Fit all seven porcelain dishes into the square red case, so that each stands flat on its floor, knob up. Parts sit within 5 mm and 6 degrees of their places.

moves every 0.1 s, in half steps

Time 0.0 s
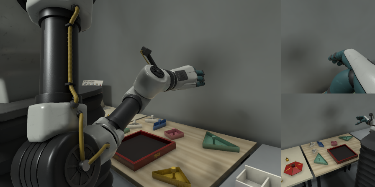C510 R536521421516538591595469496096t515488623i521606624m504606625r487607622l472604602e464535315

R498498504
Rm500498500
Ri498500500m500481499r500489501l500498501
Ri496500500m500456485r500458494l502476507
Ri495500500m502446462r502437467l506446496
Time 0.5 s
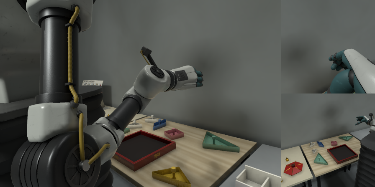C510 R536521421516538591595469496085t515488623i518605624m504571616r487575619l473588608e464535315

Rm502461457r503451448l507440468
Ri498500500m502484470l505463455
Rl501490466
Rm500499494
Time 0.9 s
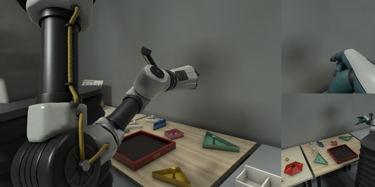C510 R536521421516538591595469496072t515488623i515605624m506544579r490540571l479538566e464535315

Rm500500496r500500498l500502495
R498496504m500500497r500501496l501501497
Re504510502
Rr500500498l500500499e505522506
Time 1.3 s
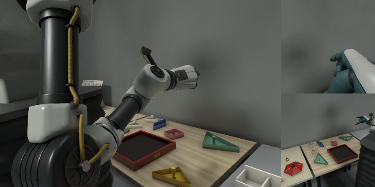C510 R536521421516538591595469496072t515488623i515606624m506544575r490540567l479539560e464536315

Rr500500499e505534509
R498496501e508542512
Re513546515
Re514550517
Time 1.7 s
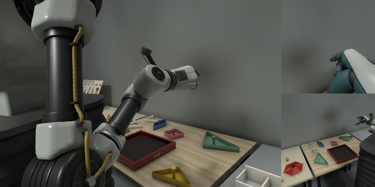C510 R536521421516538591595469496072t515488623i515606624m506544574r490540566l479539560e465543317

R498494504e516550518
R498496504e516544518
Re516536515
Re514526509
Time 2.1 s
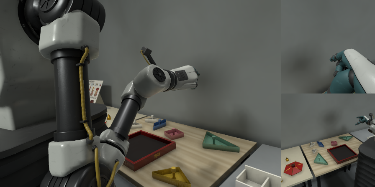C510 R537521421516538591595469496072t515488623i515606624m506544574r490540566l479539560e467552321

R497498503
hold
R497498503
hold
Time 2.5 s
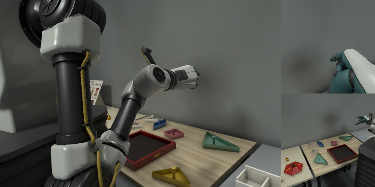C510 R536521421516538591595469496072t515488623i515606624m506544574r490540566l479539560e467554322

hold
R510508502496504501500t500505501i500495501
R525520502491508502500t500512501i500489501
R551538503483514504500t500514501i500487501
R571556505477520507500t500513500i500487500
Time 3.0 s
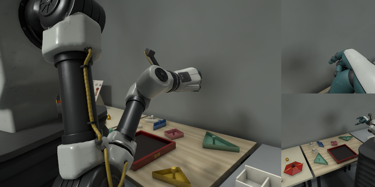C510 R540524421519541589595470494059t515497624i515596625m506544574r490540566l479539560e474553321

R584570511471524509500t500512500i500487500
R585578519468528509500t500513500i500487500
R580582531465530512500t500507500i500494500r500500499l500500499
R572584540466530513500t501517498i501484498m500500497r500500497l500500498
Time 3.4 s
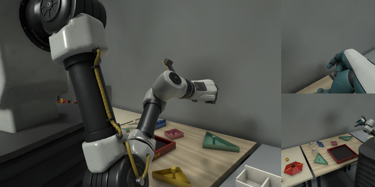C510 R559541423531561573595474482033t515513624i515579625m506544574r490540566l479539560e482555332

R564586553465530515500t500502500i500498500m500499500r499500500l501500500
R558590561463530516500t500504500i500495500r500500501
R548590573465528517500t499495501i499505501m500500501l500500501
R537588579466528519500
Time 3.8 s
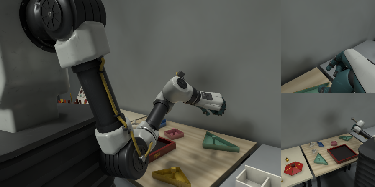C510 R571559433535579550593478469025t515519624i516574625m506543574r490540566l479539560e484556358

R524584582470526518500
R515578578475522517500t500499500
R505564554484514512500i500501500
R501544531490508506500
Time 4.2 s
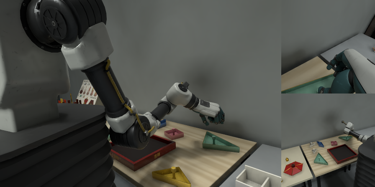C510 R575573446532589532590482460029t515516625i515577625m506543574r490540566l478539560e487549381

R498524510
hold
hold
hold
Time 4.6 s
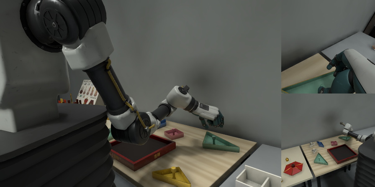C510 R575578449531591528589483458029t515516625i515577625m506543574r490540566l478539560e487548383

hold
hold
hold
R496494498
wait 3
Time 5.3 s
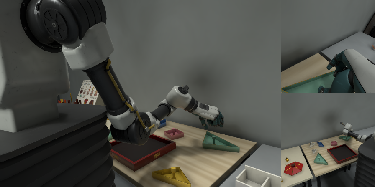C510 R574578448531591528589483458029t515516625i515577625m506543574r490540566l478539560e487548383

R496514498t500506500i500495500
R496534495
R496548495i500495500
R497546497t500505500i500495500
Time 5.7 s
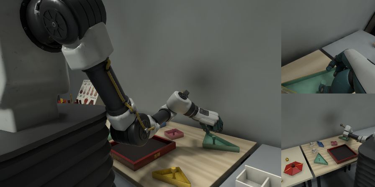C510 R574585448531591528589482458021t515522625i515572625m506543574r490540566l478539560e487548382

R497538500t500504500i500495500
R497530500t500505500i500495500
R497516500t500505500i500495500
R499508498t500505500i500495500
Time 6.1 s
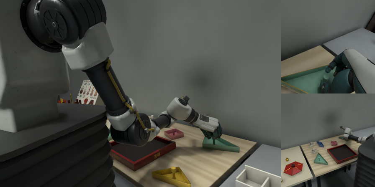C510 R574591448531591528589482458012t515528625i515566626m506543574r490540566l478539560e487548382

R499502498t500505500i500495500
Rt500505500i500494500
Rt500505500i500494500
Rt500501500i501494500
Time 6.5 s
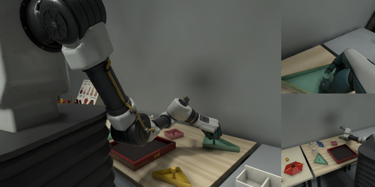C510 R574591448531591528589482458005t515532625i515561626m506543574r490540566l478539560e487548382

Rt500503499i501497499
Rt500508497i501492497m500500499r500500499l500500499
Rt501514496i502489496m500500497r500500497l501500497
Rt501514496i502488496
Rt501514496i502487496m500500497r500500497l501501497
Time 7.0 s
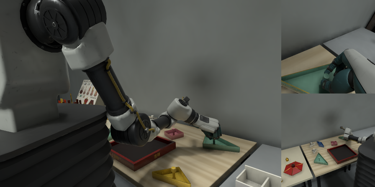C510 R574592448531591528589483458003t515533624i516559626m506544572r490540564l479539558e487548382

R497492500m500500497r500500497
R497480500m500500497r500500497l500500498
R497462500m500500497r500500497l500500498
R497436500
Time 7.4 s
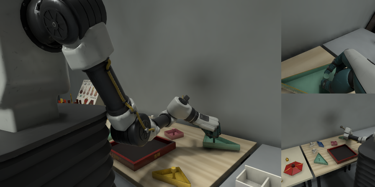C510 R574589448531591528589483458003t515534624i516559626m506544568r490540560l479540554e487548381

R497416500t502513496i502487495m500500497r500501497l500501498
R497414500
R497426500m500500497l500501498
R497456500r499501499
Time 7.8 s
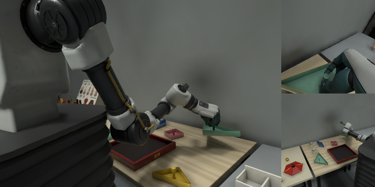C510 R574574448531591528589483458003t515534624i516559626m506544565r491541557l479541552e487548382

hold
R499494498t503513496m500501499r499501499l500501499
hold
hold
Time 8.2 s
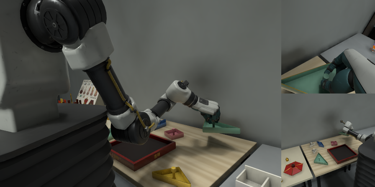C510 R574572448531591528589483458003t515533624i516559626m506545563r490542556l478542551e487548383

Rr500501499
B499500501
B493503507
B480507518
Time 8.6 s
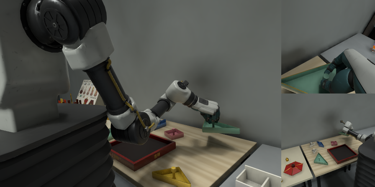C510 R574573449531591528590483459004t515533624i516559625m506545563r490543556l478542551e486548383

R492492497 B466511530
B454514541
B446516548
B442517551
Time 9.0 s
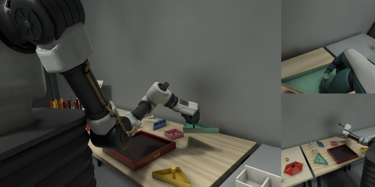C510 R549572451527591532593482469004t515533624i516559625m506545563r490543556l478542551e470548376

B443516550
B449515546
B458513539
B470509528
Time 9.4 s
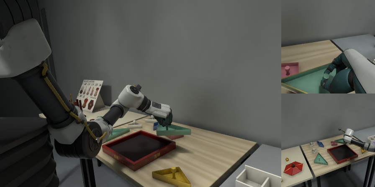C510 R520572450523591535597482482004t515533624i516559625m506545563r490543556l478542551e453548366

B484505515
hold
hold
hold
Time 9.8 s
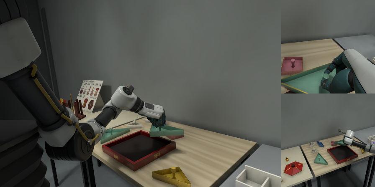C510 R515572451522591536597483485004t515533624i516559625m506545563r490543556l478542551e450547364

hold
hold
hold
hold
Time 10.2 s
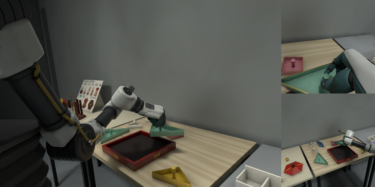C510 R515572451522591536597483485004t515533624i516559625m506545563r490543556l478542551e449548364

hold
hold
hold
hold
